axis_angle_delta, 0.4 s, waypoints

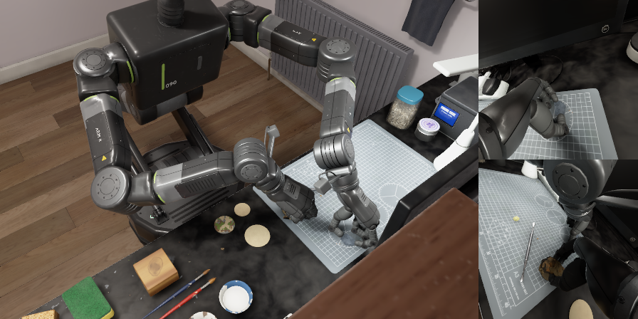R 617 10 19, -12 13 -98, 82 57 -3, 30, tips 15 23 125, 24 68 126, 6 68 125, -10 40 61, -21 39 56. L 753 64 -2, 11 -27 -96, -93 -36 0, 17, tips 17 -21 107, 17 -64 108, 6 -44 68, -10 -41 60, -22 -41 55. Camera 972 -411 794, -54 39 -74, 59 81 0

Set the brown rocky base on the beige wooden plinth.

right position: 0.3 0.0 2.3; rotation: 0.03 -0.01 -1.00 11.8; gripper: 1.4; thumb: 0.2 1.6 -0.4; index: -0.1 -0.9 -0.2; middle: 0.0 -0.6 -0.2; ring: 0.0 0.1 -0.4; little: 0.1 0.1 -0.3
left position: -1.1 2.2 3.9; rotation: -0.26 -0.51 -0.82 8.9; gripper: 1.4; thumb: -0.1 -0.2 -0.1; index: 0.0 0.4 -0.1; middle: 0.0 0.0 0.1; ring: 0.0 0.0 0.0; little: 0.0 0.0 0.0
